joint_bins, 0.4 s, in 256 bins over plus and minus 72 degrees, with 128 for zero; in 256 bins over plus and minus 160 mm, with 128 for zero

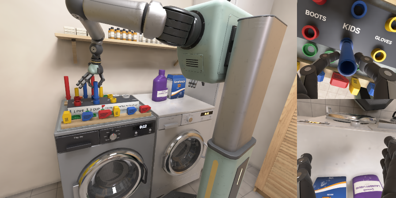R joints -24 111 19 142 -71 6 61, 326 -351 211, 0 0 -100, 0 100 0, 126, tips 0 -75 145, 23 74 147, 0 74 147, -23 74 147. L joints 107 46 -119 87 -67 6 -135, 626 343 192, 17 2 -98, 9 -100 0, 24, tips 0 23 145, 23 -101 130, 0 -19 146, -23 -100 131. Torso joints 839. Base. Camera -304 613 409, 75 -58 -30, -59 -80 6

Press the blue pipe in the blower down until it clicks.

128 128 128 128 128 128 128 255 128 128 128 128 128 128 128 128 128 128 128 128 129 128 129 128 126 129 128 18 128 126 128 128 134 132 128 130 128 128 132 131 128 128 128 128
